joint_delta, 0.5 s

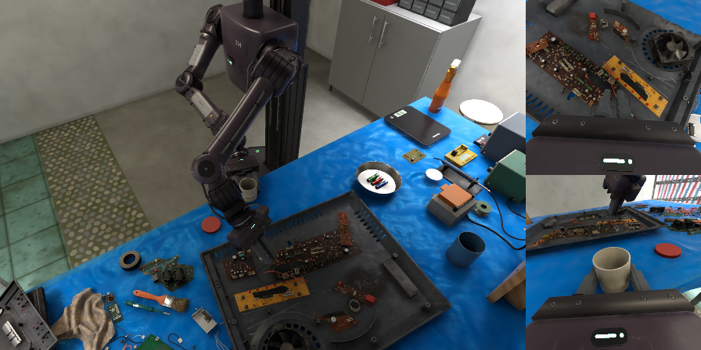R joints 51 -15 -95 75 1 -25 -124, 352 424 766, 30 91 -30, 95 -31 0, 53. L joints -52 139 3 69 -68 13 33, 446 677 810, -22 60 -77, 94 35 0, 11. Torso joints 540. Camera 694 1017 1569, -38 -57 -73, -83 56 0

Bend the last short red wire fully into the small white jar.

R500501500501500500500490 L441478500458545493498500
